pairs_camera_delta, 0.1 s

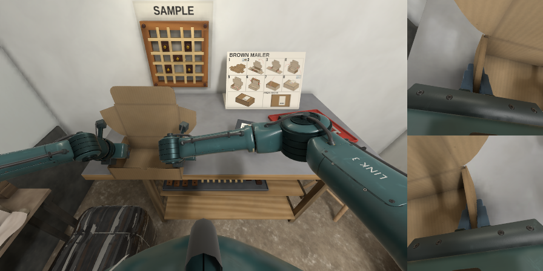R -79 76 611, 2 18 98, 100 1 -2, 9. L -309 69 619, 0 19 98, 100 2 -1, 9. Base. Head 0 42. Camera 1350, 0 -74 -67

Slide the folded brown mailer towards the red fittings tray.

R: position x=+21 y=-9 z=+3 rotation rx=+0.2 ry=+0.2 rz=+0.3 grip=-9 | L: position x=+23 y=-8 z=+1 rotation rx=-0.3 ry=+0.4 rz=+0.3 grip=-9 | base forward=+0 left=+0 turn_left=+0.0
